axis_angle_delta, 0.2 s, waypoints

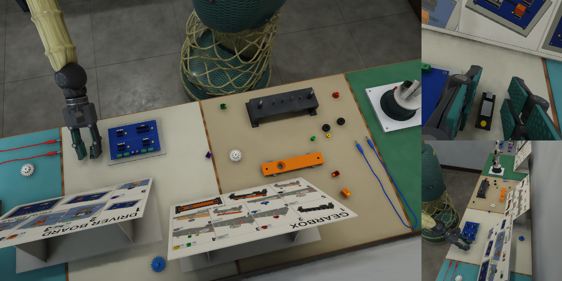R 904 2 37, 60 51 -62, 64 -77 -1, 36. Base. Camera 956 476 924, -30 -18 -94, -53 85 1

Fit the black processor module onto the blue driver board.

position: 0.0 0.1 0.0; gripper: 0.0
